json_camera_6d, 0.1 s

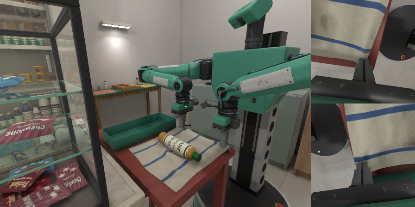R 139 113 765, 4 97 25, -79 18 -59, 2. L 271 157 587, 2 97 26, 79 -18 59, 3. Camera 347, -3 -96 -26
{"right": {"position": [0.139, 0.113, 0.765], "rotation": [0.612, 0.176, -0.771, -0.790, 0.182, -0.585], "gripper": 0.002}, "left": {"position": [0.271, 0.157, 0.587], "rotation": [-0.618, -0.193, 0.762, 0.786, -0.177, 0.592], "gripper": 0.003}}

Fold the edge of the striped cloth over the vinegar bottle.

{"right": {"position": [0.152, 0.106, 0.774], "rotation": [0.612, 0.177, -0.771, -0.790, 0.184, -0.584], "gripper": 0.000}, "left": {"position": [0.283, 0.152, 0.596], "rotation": [-0.617, -0.192, 0.763, 0.786, -0.179, 0.591], "gripper": 0.005}}
